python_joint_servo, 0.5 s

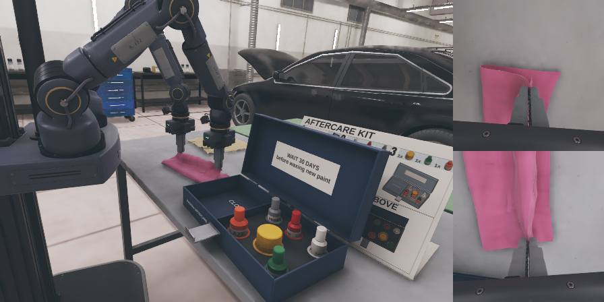R joints -8 53 -2 95 -31 39 98, 495 -134 57, 0 0 -100, 91 41 0, 2. L joints -34 53 -19 110 -8 26 -38, 406 65 58, 0 0 -100, 91 41 0, 2. Torso joints 570. Base. Camera 180 -953 403, 37 87 -32, 93 -37 4
right.servo_j([-0.137, 0.926, -0.029, 1.654, -0.533, 0.678, 1.709])
right.gripper.move(0.002)
left.servo_j([-0.590, 0.929, -0.337, 1.925, -0.135, 0.450, -0.659])
left.gripper.move(0.002)
torso.move(0.570)
base.move(0.000, 0.000, 0.000)

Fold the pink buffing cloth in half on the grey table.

right.servo_j([-0.131, 1.012, -0.025, 1.553, -0.530, 0.686, 1.700])
right.gripper.move(0.000)
left.servo_j([-0.523, 0.988, -0.329, 1.852, -0.140, 0.441, -0.699])
left.gripper.move(0.000)
